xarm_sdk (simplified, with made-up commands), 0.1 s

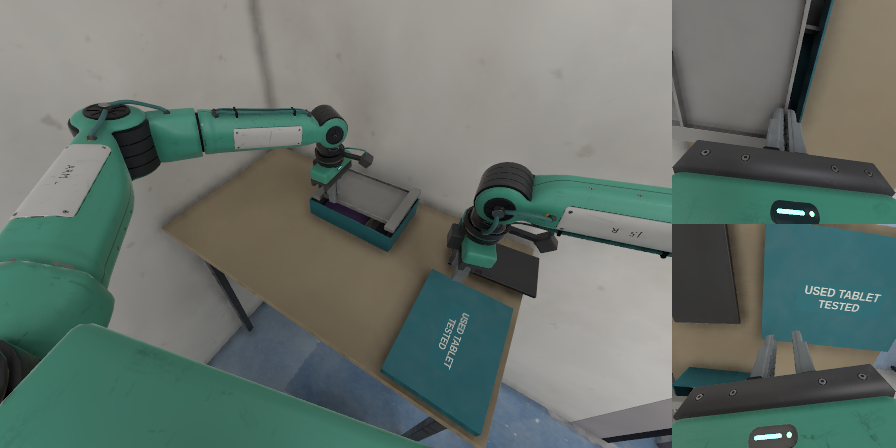R 505 -120 911, 0 0 -100, -100 -1 0, 21. L 671 195 881, 4 -6 -100, -95 29 -5, 3. Base. Head 17 48. Camera 132 23 1402, 64 20 -74, 29 -96 0
right.set_servo_cartesian([504.9, -120.4, 911.4, 180.0, 0.1, -89.5])
right.set_gripper_position(164)
left.set_servo_cartesian([670.7, 195.2, 881.1, -176.9, -2.5, -107.3])
left.set_gripper_position(25)
base.move(0.0, 0.0, 0.0)
head.move(17.2, 47.9)

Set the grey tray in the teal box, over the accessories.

right.set_servo_cartesian([504.7, -120.2, 911.7, 180.0, 0.0, -89.5])
left.set_servo_cartesian([670.8, 195.3, 875.0, -176.5, -3.1, -107.4])
left.set_gripper_position(27)
base.move(0.2, 0.0, 0.0)
